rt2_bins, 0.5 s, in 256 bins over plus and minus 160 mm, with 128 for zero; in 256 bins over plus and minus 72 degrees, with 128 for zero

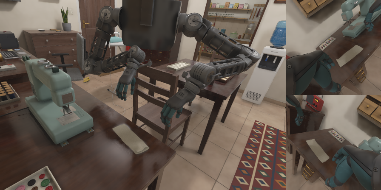R 332 -14 133, 2 4 -100, 97 -24 1, 60, tips 15 9 124, 21 85 125, 4 85 125, -12 85 122. L 462 223 137, -2 -2 -100, -74 67 0, 61, tips 14 -9 124, 21 -84 125, 4 -85 125, -12 -85 122. Camera 998 200 512, -87 -18 -47, -24 97 8

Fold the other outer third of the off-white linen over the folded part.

1 128 128 128 128 128 128 94 128 128 128 128 128 128 128 128 128 128 128 128 128 128 128 128 128 128 93 128 128 128 128 128 128 128 128 128 128 128 128
